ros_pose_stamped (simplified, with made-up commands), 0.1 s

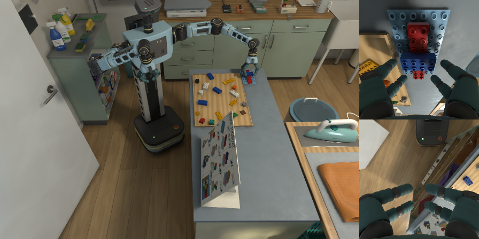R 415 -178 1146, 0 0 -100, 0 100 0, 19, tips 19 -18 109, 19 17 109, -19 17 109, -19 -17 109. L 467 604 911, 27 -18 -95, 52 86 -1, 84, tips 18 49 130, 19 -51 131, -19 -33 130, -19 33 130. Base. Camera 1472 -561 2037, -58 32 -75, 50 86 -3
right_pose: {position: {x: 0.4146, y: -0.1779, z: 1.1456}, orientation: {x: 0.000, y: -1.000, z: 0.000, w: 0.001}}
right_gripper: {position: 0.0187}
right_thumb: {thumb_x: 0.0186, thumb_y: -0.0180, thumb_z: 0.1087}
right_index: {index_x: 0.0186, index_y: 0.0170, index_z: 0.1089}
right_middle: {middle_x: -0.0186, middle_y: 0.0173, middle_z: 0.1092}
right_ring: {ring_x: -0.0186, ring_y: -0.0175, ring_z: 0.1092}
left_pose: {position: {x: 0.4668, y: 0.6038, z: 0.9108}, orientation: {x: 0.264, y: 0.950, z: -0.051, w: 0.158}}
left_gripper: {position: 0.0840}
left_thumb: {thumb_x: 0.0181, thumb_y: 0.0490, thumb_z: 0.1305}
left_index: {index_x: 0.0186, index_y: -0.0512, index_z: 0.1312}
left_middle: {middle_x: -0.0186, middle_y: -0.0329, middle_z: 0.1301}
left_ring: {ring_x: -0.0186, ring_y: 0.0328, ring_z: 0.1302}
base: {forward: 0.0000, left: 0.0000, turn_left: 0.000}

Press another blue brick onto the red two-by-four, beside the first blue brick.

right_pose: {position: {x: 0.4145, y: -0.1780, z: 1.1455}, orientation: {x: 0.000, y: -1.000, z: -0.001, w: 0.001}}
right_gripper: {position: 0.0190}
right_thumb: {thumb_x: 0.0186, thumb_y: -0.0181, thumb_z: 0.1088}
right_index: {index_x: 0.0186, index_y: 0.0172, index_z: 0.1090}
right_middle: {middle_x: -0.0186, middle_y: 0.0174, middle_z: 0.1091}
right_ring: {ring_x: -0.0186, ring_y: -0.0175, ring_z: 0.1091}
left_pose: {position: {x: 0.4668, y: 0.6036, z: 0.9109}, orientation: {x: 0.264, y: 0.950, z: -0.051, w: 0.158}}
left_gripper: {position: 0.0746}
left_thumb: {thumb_x: 0.0181, thumb_y: 0.0446, thumb_z: 0.1315}
left_index: {index_x: 0.0186, index_y: -0.0451, index_z: 0.1312}
left_middle: {middle_x: -0.0186, middle_y: -0.0435, middle_z: 0.1309}
left_ring: {ring_x: -0.0186, ring_y: 0.0434, ring_z: 0.1314}
